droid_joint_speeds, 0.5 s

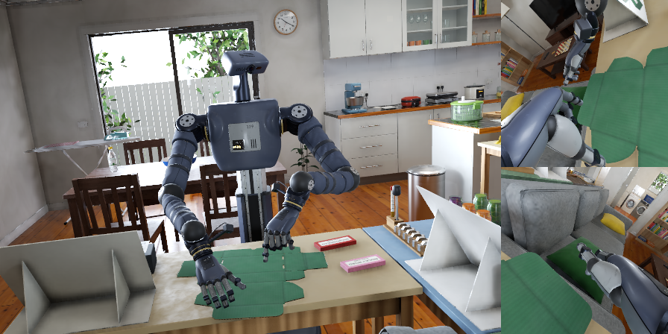R joints 47 11 -46 53 44 -41 8, 703 -54 48, 5 24 -97, 94 32 12, 0, tips 65 96 80, 24 81 105, 5 84 111, -13 78 106, -32 68 91. L joints 43 28 -44 90 54 -69 -10, 586 102 132, -1 0 -100, -67 74 1, 65, tips 15 8 124, 15 -101 125, 6 -44 74, -10 -40 66, -22 -39 60. Torso joints 750. Base. Camera 1758 112 659, -98 -6 -21, -4 99 -9

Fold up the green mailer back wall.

[0.03, -0.11, 0.01, -0.31, 0.12, 0.17, -0.22, 1.00, 0.000, 0.000, 0.000, 0.000, 0.000, 0.000, 0.000, 0.000, 0.000, 0.000, 0.000, 0.000, 0.000, 0.000, 0.000, -0.06, -0.32, -0.14, -0.59, -0.09, 0.40, -0.31, 0.32, 0.000, 0.000, 0.000, 0.000, 0.000, 0.000, 0.000, 0.000, 0.000, 0.000, 0.000, 0.000, 0.000, 0.000, 0.000, 0.000, 0.000, 0.000, 0.000]
